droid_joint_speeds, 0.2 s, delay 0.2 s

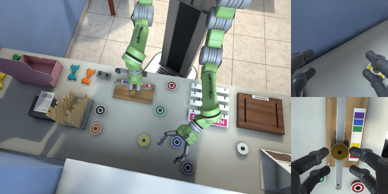R joints -27 -7 76 44 61 -149 -121, 480 4 139, 0 0 -100, -88 -47 0, 34, tips 18 -25 147, 18 25 147, -18 25 147, -18 -25 146. L joints 25 -9 47 66 60 -69 62, 663 315 132, 84 -23 -50, -26 -97 0, 87, tips 18 52 147, 18 -52 147, -18 -51 147, -18 51 147. Torso joints 691. Base. Camera 794 267 1013, -30 -20 -93, -56 83 1

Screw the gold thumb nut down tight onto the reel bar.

[0.02, -0.04, -0.04, 0.12, 0.09, -0.10, -0.46, 0.73, 0.000, 0.000, 0.000, 0.000, 0.000, 0.000, 0.000, 0.000, 0.000, 0.000, 0.000, 0.000, 0.00, 0.00, 0.00, 0.00, 0.00, 0.00, 0.00, 0.31, 0.000, 0.000, 0.000, 0.000, 0.000, 0.000, 0.000, 0.000, 0.000, 0.000, 0.000, 0.000, 0.001, 0.000, 0.000, 0.00]
